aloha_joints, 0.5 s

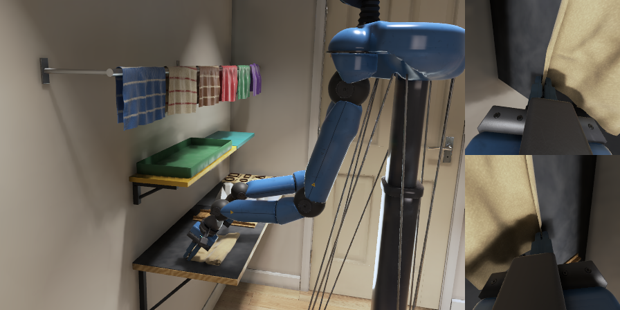R joints -18 8 74 -13 -51 -66, 580 -95 780, 54 -1 -84, 84 -2 54, 2. L joints -12 9 73 -8 -50 -75, 594 128 779, 54 -1 -84, -84 1 -54, 8. Torso joints 738. Base. Camera 106 1441 1468, 24 -95 -22, -97 -25 2
[-0.215, 0.157, 1.269, -0.142, -0.866, -1.311, 0.08, -0.312, 0.143, 1.289, -0.225, -0.892, -1.146, 0.02, 0.738, 0.000, 0.000, 0.000]

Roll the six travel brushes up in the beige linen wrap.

[-0.218, 0.152, 1.280, -0.151, -0.868, -1.306, 0.21, -0.309, 0.143, 1.298, -0.221, -0.901, -1.152, 0.21, 0.738, 0.000, 0.000, 0.000]
